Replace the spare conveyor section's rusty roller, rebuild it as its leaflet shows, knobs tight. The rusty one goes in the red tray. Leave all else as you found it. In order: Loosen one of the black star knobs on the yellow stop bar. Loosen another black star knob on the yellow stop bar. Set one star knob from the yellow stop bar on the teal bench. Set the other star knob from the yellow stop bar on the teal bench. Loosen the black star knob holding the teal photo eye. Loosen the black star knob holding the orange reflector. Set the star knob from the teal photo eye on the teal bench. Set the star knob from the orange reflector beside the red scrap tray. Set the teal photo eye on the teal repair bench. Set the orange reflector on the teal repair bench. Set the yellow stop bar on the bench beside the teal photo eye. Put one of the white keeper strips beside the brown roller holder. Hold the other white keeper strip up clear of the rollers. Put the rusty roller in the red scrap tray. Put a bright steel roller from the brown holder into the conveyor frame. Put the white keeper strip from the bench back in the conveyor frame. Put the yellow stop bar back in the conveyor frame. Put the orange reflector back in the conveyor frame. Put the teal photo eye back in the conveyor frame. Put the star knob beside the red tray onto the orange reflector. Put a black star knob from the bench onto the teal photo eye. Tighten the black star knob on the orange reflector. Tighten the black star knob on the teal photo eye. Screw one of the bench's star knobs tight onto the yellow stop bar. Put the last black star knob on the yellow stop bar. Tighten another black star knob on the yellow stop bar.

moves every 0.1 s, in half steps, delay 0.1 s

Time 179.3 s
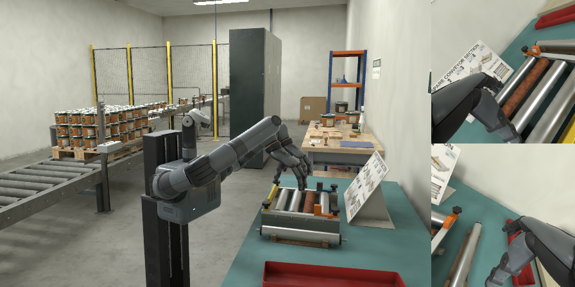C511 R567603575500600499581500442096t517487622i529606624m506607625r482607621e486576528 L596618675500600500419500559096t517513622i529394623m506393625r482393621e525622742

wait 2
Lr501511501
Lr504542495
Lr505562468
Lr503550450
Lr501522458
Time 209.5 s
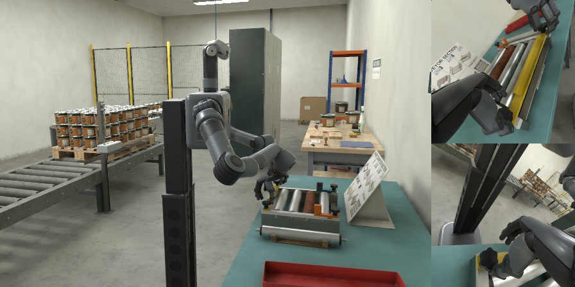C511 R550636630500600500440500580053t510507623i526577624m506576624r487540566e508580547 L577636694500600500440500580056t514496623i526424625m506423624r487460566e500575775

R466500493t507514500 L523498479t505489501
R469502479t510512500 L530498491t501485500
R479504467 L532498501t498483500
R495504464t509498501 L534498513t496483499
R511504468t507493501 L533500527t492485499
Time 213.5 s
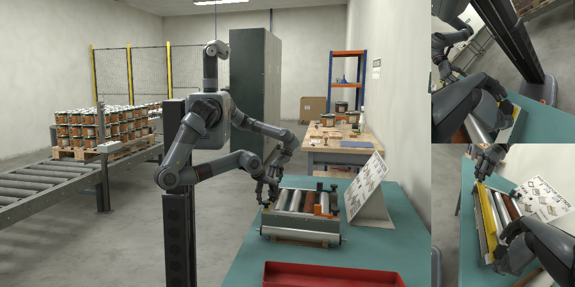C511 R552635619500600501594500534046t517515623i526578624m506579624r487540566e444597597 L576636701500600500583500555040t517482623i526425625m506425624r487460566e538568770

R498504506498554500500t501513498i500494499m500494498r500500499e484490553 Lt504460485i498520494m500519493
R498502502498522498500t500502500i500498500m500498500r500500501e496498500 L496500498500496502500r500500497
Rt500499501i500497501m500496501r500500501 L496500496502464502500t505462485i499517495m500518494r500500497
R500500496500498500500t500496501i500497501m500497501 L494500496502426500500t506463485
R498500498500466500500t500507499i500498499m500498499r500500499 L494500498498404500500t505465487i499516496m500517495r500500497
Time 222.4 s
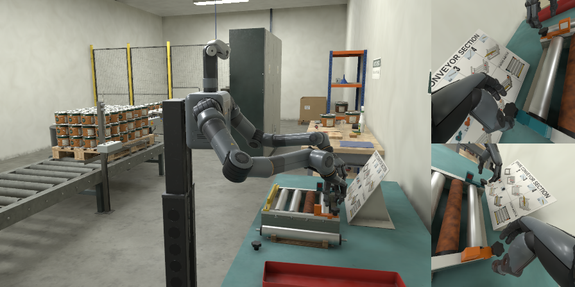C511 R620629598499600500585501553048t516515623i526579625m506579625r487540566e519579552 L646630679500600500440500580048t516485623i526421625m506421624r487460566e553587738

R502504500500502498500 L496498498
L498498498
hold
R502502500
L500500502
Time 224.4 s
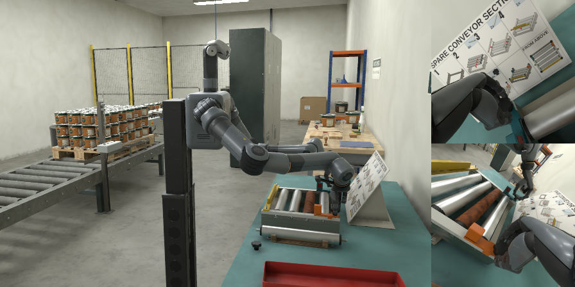C511 R621638599500600500515500599028t517525623i526570625m506569625r487541562e539571562 L646637680499600499400500505029t517476623i526430625m506431624r487460562e542600721

R498490500500444500500t500502500i500498500m500499500r500500501 L498500498502388500500t502482495i499511497m500509497r500500497e540480445
R498490500500482500500t500500499i500501500m500501500r500500502 L496498500502400500500t501489498i499507499m500506499r500500499e555466464
Rt500500499i500502500 L496498500502442500500t501497500i500501500m500501500r500500501
Rt500499500i500502500m500502500 Lt501500500i500499500m500499500r500500502
Rt500498500i500502499m500502499 L498498502t500501500i500499500m500499500
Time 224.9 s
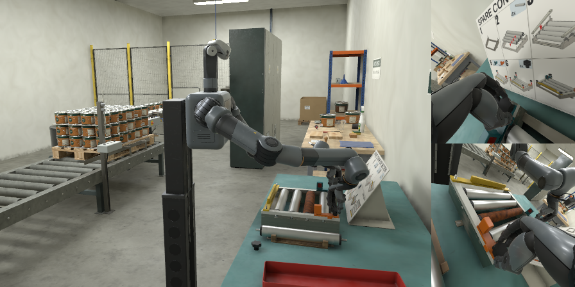C511 R621638598500600501480499598032t516523623i526572625m506571625r487540563e545568567 L646637680500600499425500433031t517477624i526429625m506430625r487460560e550595712

Rt500494500i501505499m500505499r500500501 L498498504500500500500t500501500i500499500m500499500
Rt500495500m500505499r500500502 Lt500502500i500498500m500498500
R500500500i500503500r500500502 Lt500505500i501494500m500494500r500500502
R500500500m500501500r500500502 L500500498r500500504
Lt500503500i500498500r500500504
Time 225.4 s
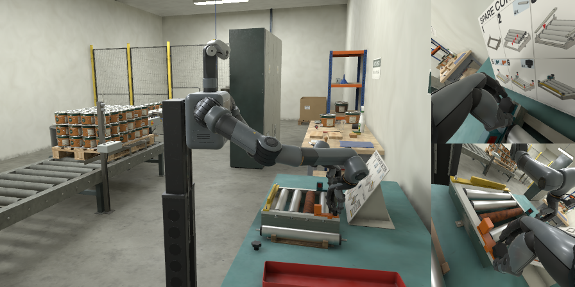C511 R621637598500600500480500598043t516518623i526577624m506577624r487540565e545568567 L646637680500600499425500433040t517481624i526424625m506426625r487460562e550595712

Lr500500503
Ri500499500 Lr500500502
hold
Lr500500501
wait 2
R500504500498544500500t501497500i500503500m500502500 L502500500500546500500t500502500i500497500m500497500e489506546
R500508500498590500500 L502498498500592500500
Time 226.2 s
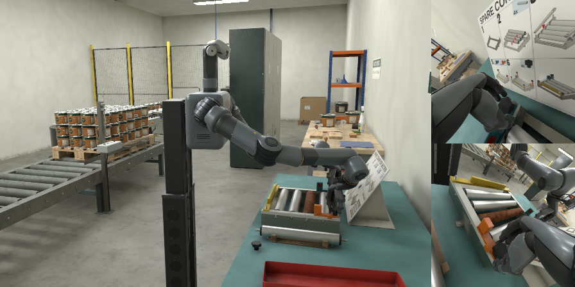C511 R621637599500600501480500598043t516517623i526576624m506577624r487540566e545568567 L646637680500600499425500433043t517483624i526424625m506424625r487460566e550595712

R496506498498610500500 L498498500500610500500t500502500
R494500502500612500500t500502500i500498500m500498500e406540451 L496496500500610498500e489484594
R496500504500610498500t500507500i500497500m500497500e409562483 L498498504498610498500
R502500506500602498500t500502500i500498500m500499500 L500500504498608500500t500498500i500503500m500503500
R514496504502568498500t500507500i500496500m500497500 L502500504498606500500t500494499i500503499m500503499
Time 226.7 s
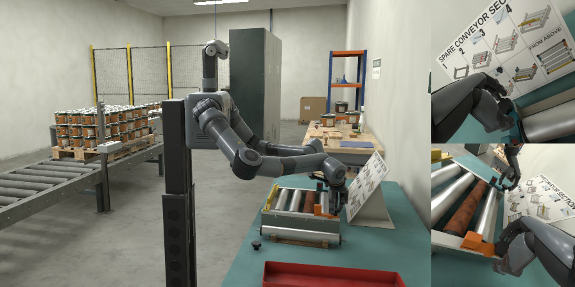C511 R621638598499600499573501568042t517519623i526577624m506577624r487540566e520582555 L645637680500600501405500530048t517485624i526421625m506421625r487460567e549590739

R524494501t500498500i500500501m500500501 L502500502498602500500t500498500m500502500
R530498497500506498500i500501500 L504496494498572500500
R534498499t500499500m500501500 L505492482498532500500
R534498505 L503494474
R530496513t500506500 L501498470
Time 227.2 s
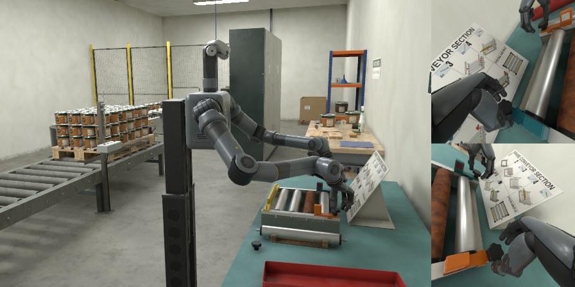C511 R627637598500600500586500551049t516511623i526577625m506576625r487540566e524583558 L646637677500600500440500580044t516484624i526424624m506423625r487460567e556581742

R525498523t501508500 L505498468
R517498532t503510500 L511498468t501494500
R507498538t506512500 L519500473t501491500
R493500540t509512500 L528498483t499489499
R481500539t512510500 L534498499t497488499
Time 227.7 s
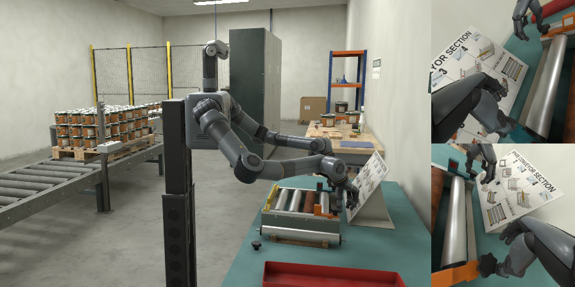C511 R632637601500600500586500552044t507516623i526577625m506576625r487540566e528583561 L648637669499600500439500579048t521488624i526424624m506423625r487460567e560581736

R469500537t513507501 L532498515t495491499
R461502527t517499502 L523498529t494497499
R458502505t512490502 L513496536t495501500
R468502485t507488502 L503498536t495507501
R481504471t502487501 L493504532t496512502
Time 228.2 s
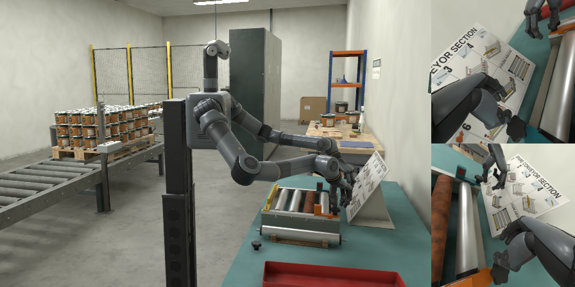C511 R625636606500600500586499552033t524528623i526577625m506576625r487540566e522585559 L654636673500600499439501579029t517469621i526424624m506423625r487460567e562579734

R493504466t500487501 L483504527t498516502
R501502466t494489501 L471504521t500519502
R511502470t490492501 L464504509t503521502
R523500477t489497500 L464506493500500502500t505518502
R530498487t490502500 L473506479t508510501
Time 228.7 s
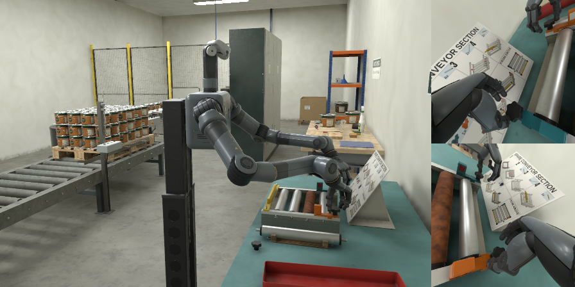C511 R624637600500600500586500551050t526510624i526577625m506576625r487540566e521584557 L650635678501600500439500579044t510484623i526424624m506423625r487460567e559580740

R534498499t494506500 L485504472t506502501
R528500513t495509500 L497502472t502493500
R521498527t498511500 L505502476t500490500
R511498536t501513500 L515498482t499487500
R501500540t505514500 L526498487t498486499
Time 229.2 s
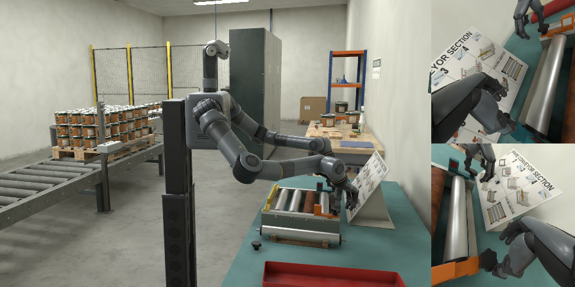C511 R631636600500600500586500551051t509509623i526577625m506576625r487540566e527583561 L646636671500600500439500580052t519492624i526424624m506423625r487460567e559582737

R489500538t510513500 L534498495t497486499
R477502535t511510500 L534498511t495489499
R465504529t511503500 L527498527t494495499
R460504513t510494501 L517498536t494500500
R466504489t509489502 L505498536t495506500
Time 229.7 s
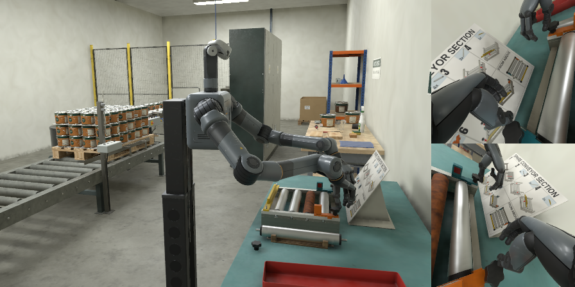C511 R628636607500600501586499552029t516531621i526577625m506576625r487540566e524585560 L654636671500600499439500579032t518471622i526424624m506423625r487460567e563579734

R475504473t506487502 L495502532t496510501
R485506468t501485502 L485502526t498515502
R495504464t498484502 L473504521t500517502
R507502464t492486502 L466504509t503519502
R519502467t489490501 L464506495t505516502
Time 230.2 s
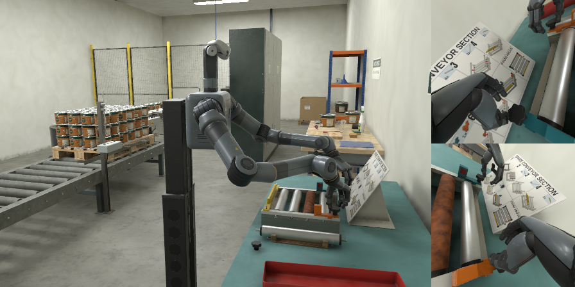C511 R624636603500600501586500551041t529519623i526577625m506576625r487540566e521584557 L653635678501600500439501579035t510475622i526424624m506423625r487460567e560580738

R527500479t489497500 L473506481t508510501
R532500493t493503500 L483502472t507503501
R530500507t495507500 L495500472t503496500
R525498523t497509500 L503500476t501493500
R515498534t499512500 L513500480t500490500
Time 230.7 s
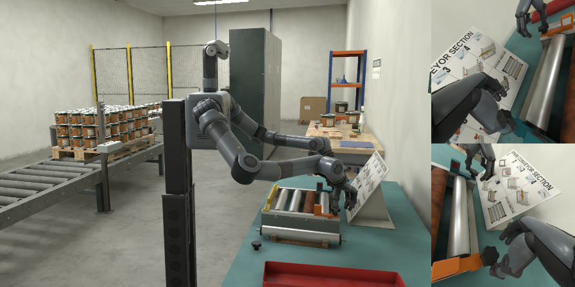C511 R630636599500600500586500551054t514506624i526577625m506576625r487540566e526582560 L646636672500600500439500580054t518493624i526424624m506423625r487460567e558582739

R505498538t503513500 L524500483t499488500
R495500536t508514500 L532498493t498486500
R483500537t511513500 L534500509t496487499
R471500535t512509500 L529498525t494492499
R461502529t513503501 L519498537t494498499
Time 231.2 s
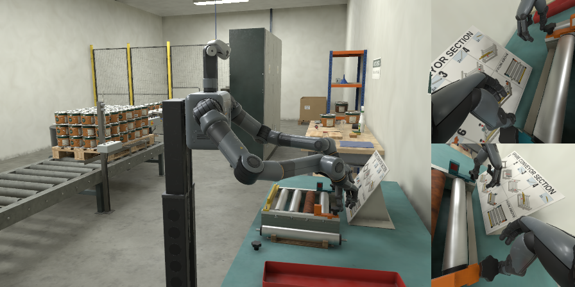C511 R631636603501600500586499552039t505521622i526577625m506576625r487540566e527583561 L652636668500600500439500580039t521479624i526424624m506423625r487460567e562580734

R458504507t511493502 L505496542t495502500
R465504483t510489502 L493500536t495508501
R479504469t506486502 L485502524t497513502
R489504462t502486502i500499500m500499500 L476502517t500515502i500502500m500502499
R489496472t499485501i500502500m500503500 L480498517t502521502i500497501m500498500
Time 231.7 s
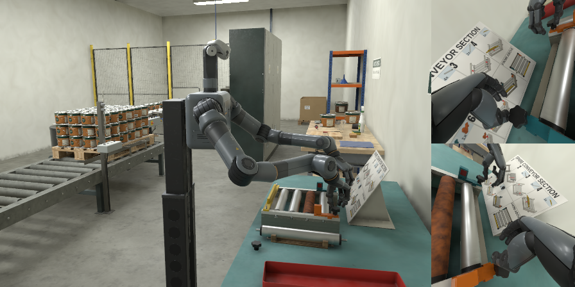C511 R624636604500600501586500552038t526522623i526577625m506576625r487540566e521584557 L653635677501600499439501579032t511472622i526424624m506423625r487460567e560580738

R484486484t497488501 L491492518t504520501
R482480491t493494500 L482484515t507516500i500497500
R490478484t493502500 L460478507t505505500
R496484484t494505500 L460484505t502496501
Rt497505500 L480492505t500493501
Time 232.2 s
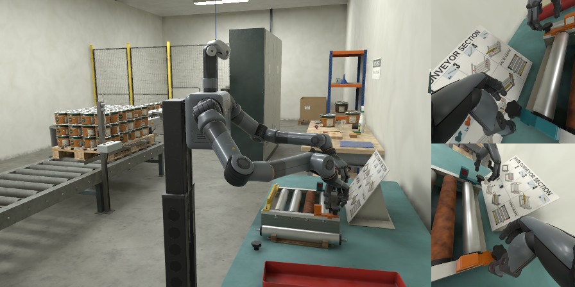C511 R621632598500600500586500551052t519511624i526578624m506579625r487540566e518583554 L646632680500600500439500580056t517493623i526421625m506421625r487460567e555580745

L496498502t500493500
R502500502 L502500502
L502500500
R500504502500530500500 L502506500500526500500
R500508504498570500500 L500514498500564500500i500501500m500501500
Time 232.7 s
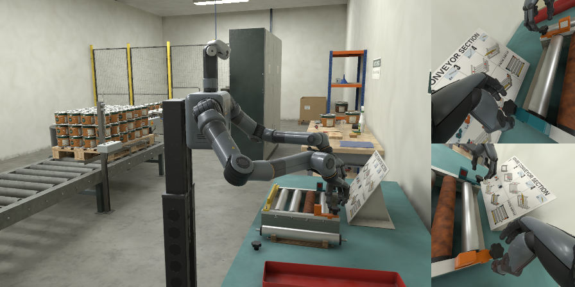C511 R621631598500600500586500551048t517514624i526579624m506579625r487540566e518583554 L646631680500600500439500580048t517485623i526421625m506421625r487460567e555580745

R500514506498596500500 L502520498500582500500t500494500i499507500m500505500
R504516506498606500500i500499500m500499500 L502526498500582500500t500490500i499510500
R504520502498606500500t500506500i499494500m500493500 L502522498500556500500t500494500i500505500m500505500
R502520502496604498500t500508500i499493500m500492500 L500508498500524500500t500497500i500504500m500505500
R498514502496574498500t501512498m500495498r500500499 Li500501500m500501500
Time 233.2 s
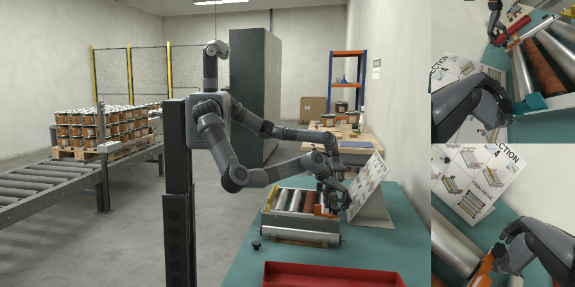C511 R621635599499600502596501472045t517516624i526577625m506577625r487540566e516595569 L646636680500600500496500600034t517478623i526429625m506426625r487460567e566574734

R498504504496532498500t500501500i500498500m500498500r500500501 Lt501488498i499507499m500505498r500500498
Rt500503500i500497500m500497500 L500500500500470500500t501482496i499509498m500507497r500500497
Rt500507499i500495499m500496500r500500499 L502502500502428502500t501482495i499510497m500508497r500500497
R498500498500474500500t501517496i499491498m500493498r500500497 L502500502500406500500t501481494i499510497m500508497r500500497
R500502500502436502500t501519495i499491498m500492497 L502500502498400498500t502478494i499513497m500511497r500500497
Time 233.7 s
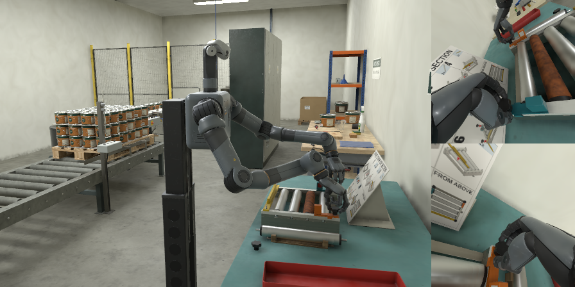C511 R621637599500600500582500442031t517523623i526570624m506570624r487540567e519598577 L646636680499600501474499597028t517475623i526431624m506430624r487460564e562576739

R500502498502410502500t502521494i499489498m500490497r500500497 L502498500498400498500t502476492i499515496m500513496r500500497
R500500496502400500500t502522493i499488497m500489496r500500497 L502498500500398498500t502474492i499516496m500514496r500500497
R500500494502396500500t503525492i499487497m500488496r500500497e500444418 L504498500500396500500t502478493i499514496m500512496
R500500494502394500500t502527491i499485496m500486495r500500497 L504498500500394500500t502482495i499511497m500509497r500499497
R500500494502394500500t502525492i499486496m500487496r500500497 L504498502502394500500t502486496i499509498m500507498
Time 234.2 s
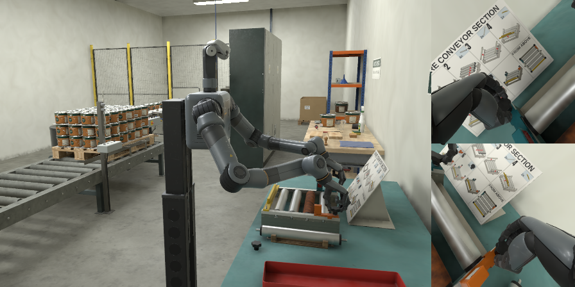C511 R621637599499600499597501526027t518526623i526569624m506570624r487540561e517586557 L646636679499600499404499527027t517474623i526431624m506430624r487460559e549591737

R502500494504396500500t501522494i499488497m500489497 L502498502502396498500t501489498i499507499m500506499
R502500494504396500500t501518496i499490498m500491498r500501498 L502498500502396498500t500492498i500506499m500504499r500499499
R502498496502394500500t500515496i499492498m500493498r500501498 L502498500502394500500t500493499
R504498498502392500500t500511497i500493498m500494498 L500498500502406502500t499495499i500505499m500503499r500498499
R504498500504392500500t500508498i500495499m500495499r500501499 L498496498502446500500t500494499
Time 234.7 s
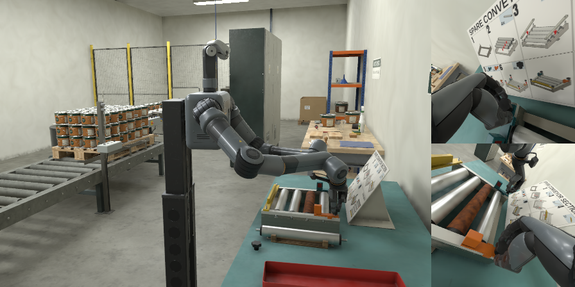C511 R621637599500600499533501594028t517526623i526569625m506570624r487541557e534573558 L646636679500600499423499436029t517476623i526431625m506430625r487458557e553594712

R504496500504406500500t500507498 L500492498
R502492502500444500500t500512498i499493499m500494498r500501500 L500488500t500493499m500504499
R500488502t500516496i499491498m500491497 L500488500t500492498
R498486500 L498494498
R500488498t500515496m500493497
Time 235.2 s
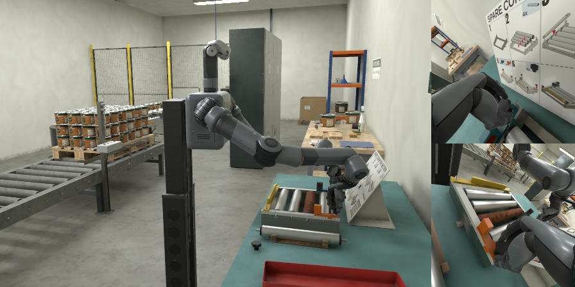C511 R621637599500600500479500598028t517525623i526569624m506569624r486543557e545569567 L646634680500600500434500425029t517476624i526431625m506430625r486457556e553593710

Rt501513497i500494499m500493498 Li500505499
Rt501512497m500494498 Lt501489497i500506498m500505498
Lt502488497i499507498m500506498
Rt501511498 Lt502487497
R498498500i500495499m500494498 L500496500t502482495i499509498m500508497
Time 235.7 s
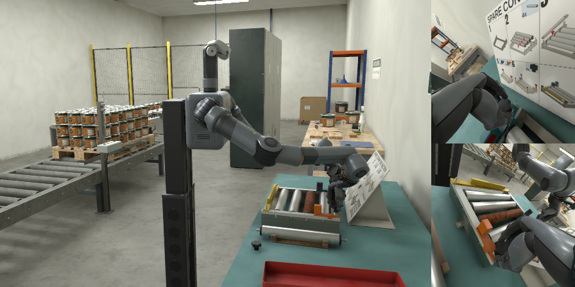C511 R621635599500600500479500598028t516525623i526569625m506570624r486543557e545568567 L646634679500600500433500425028t517476623i525432624m506430624r486457556e553593710

R498492500t501510498 L498490502500502500500t502481495i499510498m500509497
R500486502m500495498 L496484514500510500500t502481495
R500484502t501510498i500496499 L493482536500528502500
R500486502t501509498 L490484558500550502500t502483496m500508498e469512589
Rt502510498 L484496579500568500500t502484497i499509498e452510620
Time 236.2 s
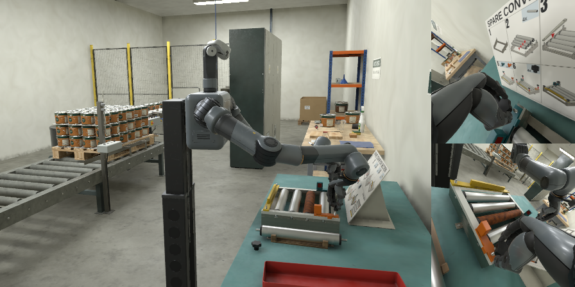C511 R621633598500600500479500598029t516524623i526569625m506570624r486543557e545568566 L645631684500600500423500436028t517475623i525432625m506430624r486457556e550595721

R498496502t502511498i500495499 L481512591500582500500t501486497i499508498m500507498
Rt501512497m500494498 L479530597502586500500t501487497i499507498m500506498
Ri500494498 L479540597502588500500t501490498i500505499m500504499
L479548595502588500500t501493499i500504499m500503499
Rt501513497 L479550593500586500500t501494499
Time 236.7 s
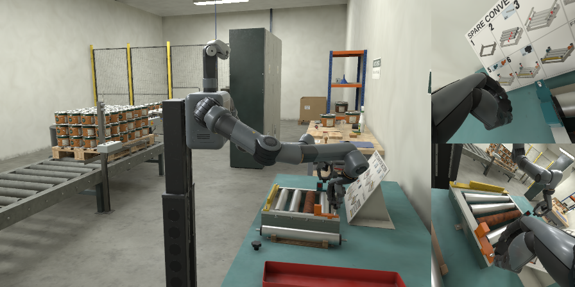C511 R621632599500600500479500598028t517525623i526569624m506570624r486543557e545568566 L640637708500600503400500507028t517476623i525432625m506430625r486457556e535590753

R500500498t502516496i499492499m500492498 L481548589500580500500t501495499i500503499m500502499r500501501
Rt502519495i499491498m500491497 L485544585500576500500
R500500500 L484540583500570498500t501494499r500501502
Rt502518496 L486538578500566498500t501490498i500505499m500504499r500500501
Rt501516496i499492498 L486538570500560500500t501485496i499507498m500506498
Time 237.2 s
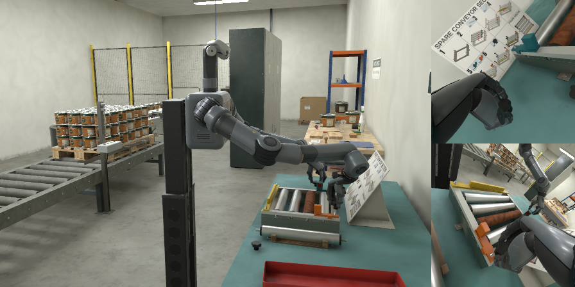C511 R621632599500600500479500598028t517525623i525568624m506569624r486543557e545568566 L635649731503600504429500571029t517476624i525431624m506430624r487458558e536575767

Rt501515497i500493499m500492498 L490536554498550500500i499508498r500500499
Rt501513497m500493498 L491532536498536500500m500507498
Rt501512498i500494499m500494499 L495524518500520500500t502486497
Rt501510498i500495499m500495499 L498512506t501491498i500505499m500505499
Rt501508499i500496499m500496499 L500504500t500499500i500501500m500501500
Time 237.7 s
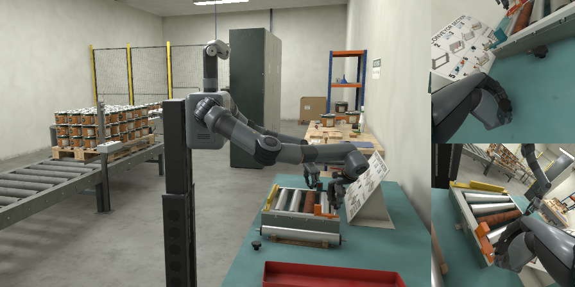C511 R621632599500600500479500598028t517525624i525569625m506570625r486543557e545568566 L633657741505600501457501590028t517475623i525432624m506430624r487458557e542576762

Rt501506499i500497499m500497499 Lt500501500i500499500m500499500
Rt501504499i500498499r500500501 Lt500501500i500498500m500498500r500500501
Rt500504499m500498499r500499502 Lt500501500i500498500m500498500
Ri500498500m500497499r500499503 Lt500502500i500497500m500497500
Rt500509499i500497500m500496499 Lt500506500i501494500m500495500r500501503
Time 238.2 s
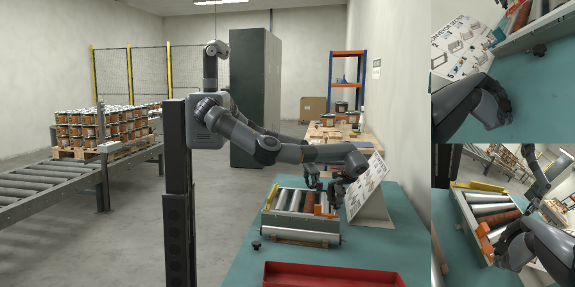C511 R621632599500600500479500598030t517523624i526569624m506570624r487542558e545568566 L633658741505600502457500590033t517478623i526429625m506428625r487458558e542576762

Rt501513497i500494499m500494498r500501500 Lr500501505
Rt501514497i500493499m500493498r500501498 Lr500502506
Rt501511497i500494498m500494498 Lr500501505
Rt501508498i500496499m500495498r500500498 Li500499500r500500504
Rt501507499i500497499m500496499 Lr500500502
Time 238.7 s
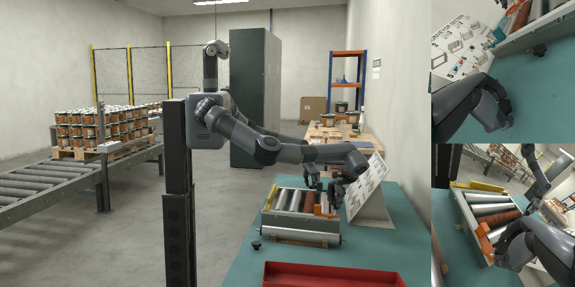C511 R621632599500600500479500598028t517525624i525569625m506570624r486543558e545568566 L633658741505600502457500590043t517483623i526424624m506423625r487460564e542576762

Rm500495499
Rt501512497i500495499m500494498 Lr500500501
Rt501511497
R498498496t500509498i500496499m500495498 L500492500
R490494486500498500500t500510498i500495499 L500474496498502500500
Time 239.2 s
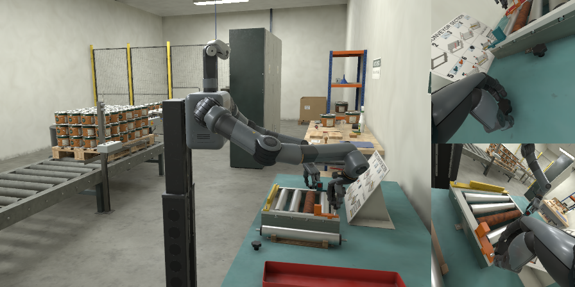C511 R621632599500600500479500598028t517524623i526569624m506570624r486543557e544568565 L633658741505600502457500590044t517483623i526423624m506423625r487460567e542576762

R477490471500494500500t501513497i500494499m500493498 L498456484498506500500t500496500i500504500m500505500
R460492449500492500500t501514497i500493499 L495440456500516502500t500495500i500505500
R448502432500490500500 L494434430500526502500
R438514420500488500500t501513497i500494499 L495436412500534502500t500493499i500503500m500503499r500500499
R435524416500488500500t501512498i500495499m500494498e449498452 L493442404500536502500t500501500i500501500m500501500r500501500
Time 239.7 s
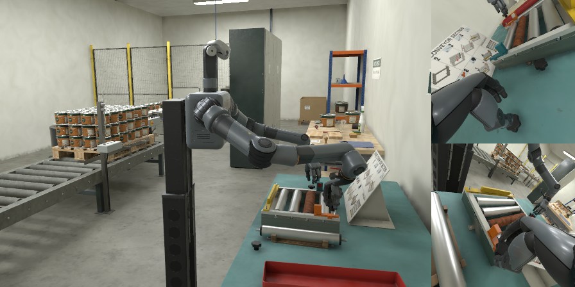C511 R612631587501600499473501596028t517525623i525568625m506570624r486543557e535568555 L632644731504600501470500596035t517479623i526428624m506428625r487460567e543572765

R437532418498488500500t501510498m500495498e451496457 L493444402498536502500t500496499i500503499m500503499r500500499
R438536420498488500500t501509498i500496499m500495499e455498465 L493446404498536504500t500501500i500500501m500499500r500500501
R438536422500488500500t501507499i500497499m500496499 L493448404500536504500i500499500
R437534418500488500500t501506499 L493458402500538502500t500502501
R437536418498488500500 L491474396500540502500
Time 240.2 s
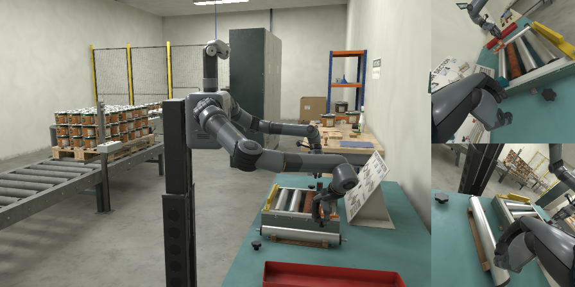C511 R596639567502600499463502593029t517524624i526569625m506570624r486543557e524568547 L631631707502600500501500600032t517477623i526429625m506429624r487460567e551570760

R437538418498486498500t500507499 L491490404500536504500
R437538418498486498500t500508498 L496500428500526502500r500500499
R438536420498488500500 L497502458500516500500
R438534424498490500500 L498500484500508500500
R444534432498490498500t501510498i500496499m500494498
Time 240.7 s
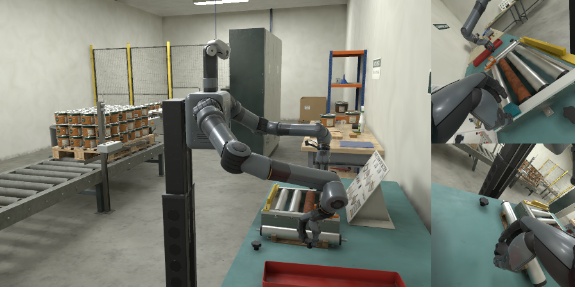C511 R579649544503600498452503588029t517524623i526569624m506570624r486543557e514568542 L629628686500600500528500596034t517478624i526428624m506428624r487460567e560571748

R458532447498492498500t501513497i500494499m500493498 L500500500
R473528467498494500500t501514497
R488522484
R498512496t501508498i500496499m500496498
R500504500t500501500i500499500m500499500
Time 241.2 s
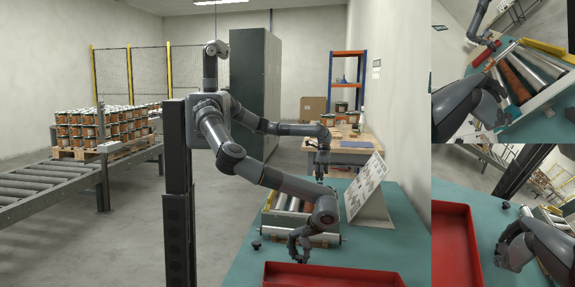C511 R569657532504600497446505584028t517525623i525569625m506570624r486543557e511569541 L629628685500600500529500596034t517478624i526428624m506428624r487460566e561571747

Rt500499500i500501500m500501500 L498500502
Rt500499500i500502500m500502500
Rt500498500i500502500m500502500
Rt500497500i500503500m500502500
Rt500494500i501506500m500505500r500499503
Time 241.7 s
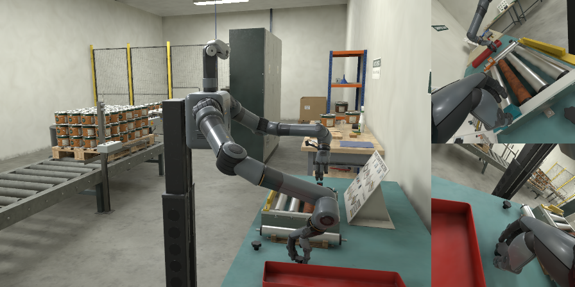C511 R569658532504600496446505584033t517522623i526571625m506572625r486543557e511569541 L628628686500600500529500596034t517478624i526428624m506428624r487460566e561572747

Rr500499505
Rr500499505
Rr500499505
Rr500499505
hold
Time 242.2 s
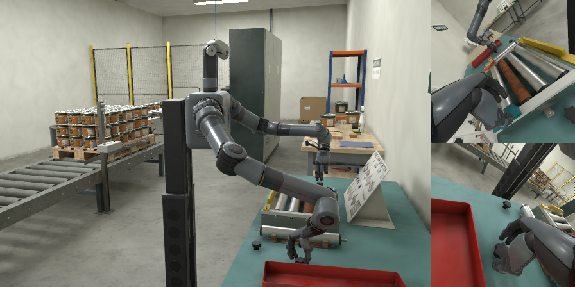C511 R569658532504600496446505584044t517517623i526577625m506577625r487541564e511569541 L628628686500600500529500596034t517478624i526428624m506428624r487460566e561572747

hold
R502486504r500500501e498488492 L502506500
R506470512500504500500t500503500i500497500m500497500 L504516500
R515456532502512500500t500505500i500495500m500495500 L504528500
R526450555502518502500t500505500 L502536500t500497500i500501501m500502501
